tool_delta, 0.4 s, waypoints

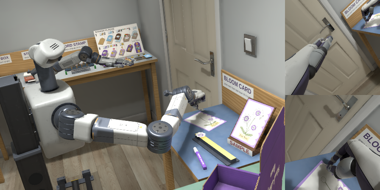R 191 700 1457, 21 93 31, 51 -38 77, 0, tips 15 41 124, 17 51 125, 6 45 63, -10 43 56, -22 42 51. L -219 564 1716, 34 94 1, -94 34 -3, 29, tips 55 -104 74, 27 -143 97, 4 -153 102, -17 -145 97, -40 -123 85. Base. Camera 757, -5 38 92, 99 13 0

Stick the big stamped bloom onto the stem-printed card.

R500485512502500500501t504512495i502489495m500499500r500500500l501500500 L500500500t500500500i500500501m500500500r499500500l500500500 B500500500
